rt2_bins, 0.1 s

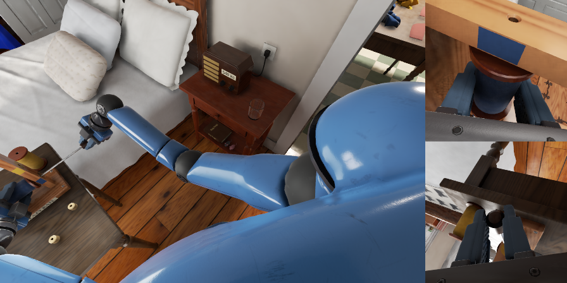R 652 189 79, 20 68 -71, -82 -29 -50, 20. L 574 417 76, 95 -9 -31, 32 11 94, 45. Base. Camera 104 -38 665, 46 -27 -85, -50 -86 0

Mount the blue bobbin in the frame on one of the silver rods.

0 125 137 128 128 128 128 254 128 126 128 128 128 128 159 128 128 128
